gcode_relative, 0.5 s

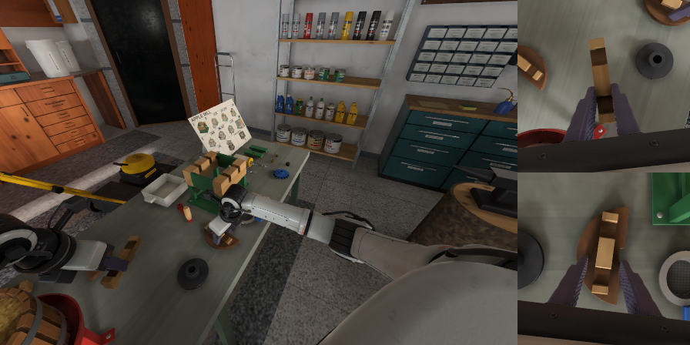R 582 -175 32, 32 12 -94, 36 -93 0, 50. L 546 113 174, 29 -20 -94, -58 -82 0, 23. Base. Head -34 37. Camera 143 -48 648, 67 -44 -60, -55 -83 0

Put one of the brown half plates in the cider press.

T1 G91 G1 X-0.2 Y0.2 Z2.0 A0.0 B0.0 C0.0 S0.1
T2 G91 G1 X-1.6 Y1.1 Z1.7 A0.0 B0.0 C0.0 S0.3
